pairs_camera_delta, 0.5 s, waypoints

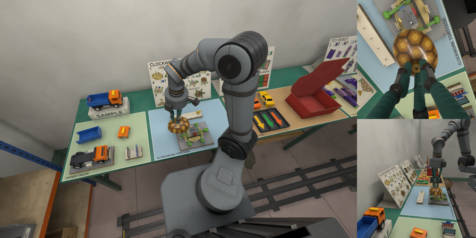R -11 1 736, -1 58 82, 48 72 -50, 19. Base. Head -13 54. Camera 768, 0 -58 -81

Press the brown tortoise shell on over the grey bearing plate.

position x=+84 y=+19 z=+13 rotation rx=-0.5 ry=+2.7 rz=+2.6 grip=-10 | base forward=+0 left=+0 turn_left=+0.0
